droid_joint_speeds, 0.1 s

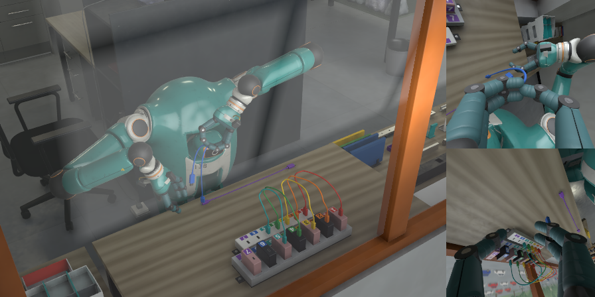R joints 44 79 -3 126 110 -93 -80, 358 -243 182, 8 42 -90, -74 63 22, 46, tips 0 -32 146, 12 31 146, -12 31 147. L joints 133 54 -83 112 -48 42 -27, 340 -120 332, 0 -70 -71, -31 -68 67, 0, tips 0 7 129, 12 -3 130, -12 -2 130. Torso joints 468. Base. Camera 1534 -780 1233, -71 43 -55, 54 84 -4

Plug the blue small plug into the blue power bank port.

[-0.03, -0.01, 0.00, -0.05, -0.01, -0.01, -0.06, 0.64, 0.000, 0.000, 0.000, 0.000, 0.000, 0.000, 0.000, 0.000, 0.000, -0.01, -0.05, -0.01, -0.06, 0.00, 0.02, -0.02, 1.00, 0.000, 0.000, 0.000, 0.000, 0.000, 0.000, 0.000, 0.000, 0.000, 0.000, -0.009, 0.006, 0.00]
